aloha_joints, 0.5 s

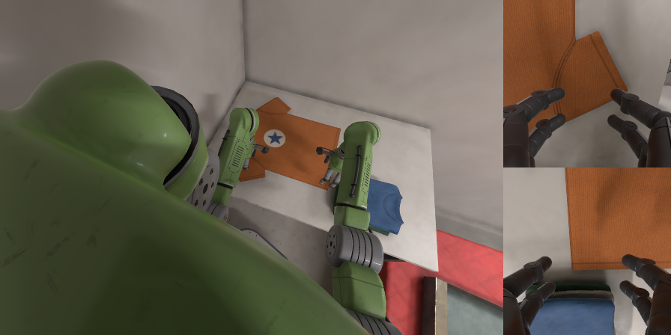R joints -25 6 53 45 47 -130 52, 521 10 96, 0 0 -100, 94 35 0, 84, tips 18 -50 147, 18 50 147, -18 50 147, -18 -50 147. L joints 22 -42 66 83 128 137 126, 353 309 76, 0 0 -100, -94 -35 0, 54, tips 18 36 147, 18 -35 146, -18 -35 146, -18 35 146. Torso joints 729. Base. Head 41 64. Camera 80 42 775, 33 29 -90, 65 -76 0
[0.388, -0.726, 1.156, 1.443, 2.241, 2.389, 2.205, 0.43, 0.018, 0.036, 0.147, 0.018, -0.035, 0.146, -0.018, -0.035, 0.146, -0.018, 0.035, 0.146, -0.439, 0.102, 0.919, 0.790, 0.820, -2.270, 0.904, 0.67, 0.018, -0.050, 0.147, 0.018, 0.050, 0.147, -0.018, 0.050, 0.147, -0.018, -0.050, 0.147, 0.729, 0.000, 0.000, 0.000, 0.712, 1.110]

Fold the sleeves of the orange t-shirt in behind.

[0.382, -0.706, 1.094, 1.477, 2.239, 2.383, 2.209, 0.44, 0.018, 0.036, 0.147, 0.018, -0.035, 0.146, -0.018, -0.035, 0.146, -0.018, 0.035, 0.146, -0.440, 0.093, 0.951, 0.764, 0.817, -2.265, 0.901, 0.67, 0.018, -0.050, 0.147, 0.018, 0.050, 0.147, -0.018, 0.050, 0.147, -0.018, -0.051, 0.147, 0.726, 0.000, 0.000, 0.001, 0.712, 1.110]
